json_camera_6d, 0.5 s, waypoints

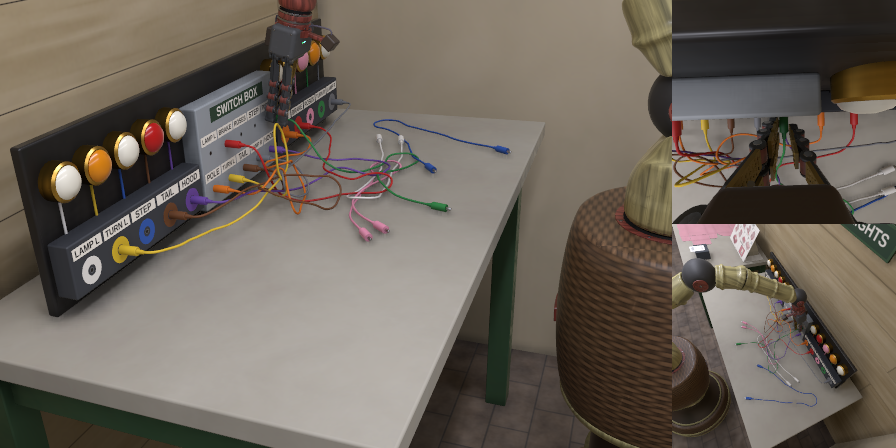R -111 -221 1462, -18 86 48, 36 -40 84, 16. Base. Camera 1331, -4 -91 -42
{"arm": {"position": [-0.111, -0.221, 1.462], "rotation": [-0.915, -0.325, 0.241, 0.363, -0.399, 0.842], "gripper": 0.016}, "base": [0.000, 0.000, 0.000]}

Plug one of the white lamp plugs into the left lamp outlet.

{"arm": {"position": [-0.111, -0.221, 1.462], "rotation": [-0.914, -0.332, 0.234, 0.362, -0.402, 0.841], "gripper": 0.030}, "base": [0.000, 0.000, 0.000]}
